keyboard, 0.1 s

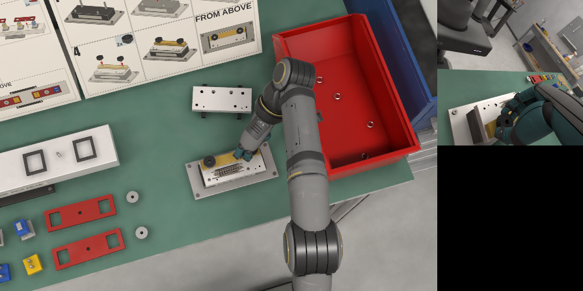R 81 1188 362, 0 100 1, -71 1 -70, 18, tips 13 24 105, 20 54 106, 4 54 105. Base. Camera 1264, 1 95 30, 100 -1 0

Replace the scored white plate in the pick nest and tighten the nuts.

> r2 q2 x15 thumb -2 0 -1
